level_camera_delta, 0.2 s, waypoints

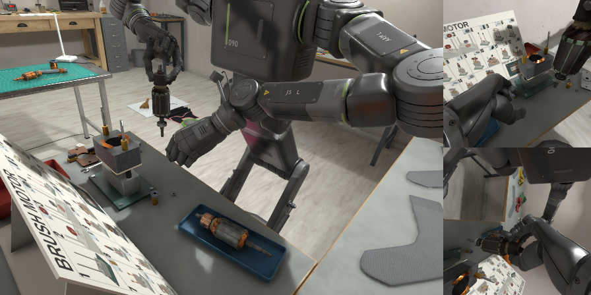R -136 201 644, 0 70 -72, 100 0 0, 25, tips 15 28 124, 25 67 125, 6 67 125, -10 43 56, -22 42 51. L -77 366 553, -31 88 36, 80 4 60, 17, tips 15 -24 124, 16 -69 125, 6 -43 74, -10 -40 66, -21 -39 60. Base. Camera 1303, 3 52 85, 100 -6 0

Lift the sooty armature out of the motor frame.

R499546501500483500486t501526491i497487496m499487495r500500500l500500500 L500506521523485516501t500500500i500500500m500500500r500500500l500500500 B500500500
